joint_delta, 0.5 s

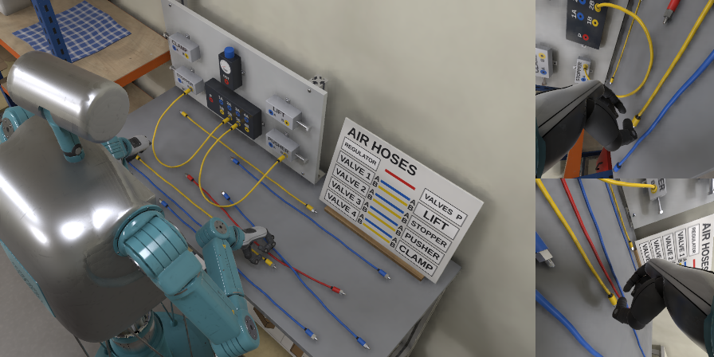R joints 12 33 -55 119 -24 -91 46, 365 -218 34, 9 -46 -88, 100 5 7, 6, tips 18 32 106, 18 62 108, 7 44 74. L joints -19 27 -8 123 -19 -66 21, 346 371 32, 5 47 -88, -100 -3 -7, 6, tips 18 -32 106, 18 -62 108, 6 -43 74. Torso joints 390. Base. Camera -195 -775 1337, 46 45 -77, 70 -72 0

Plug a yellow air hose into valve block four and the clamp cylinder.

R496505502486501519508503t500498500i500502500m500500500 L500500500500500501500499t500500500i500500500m500500499 B500500500
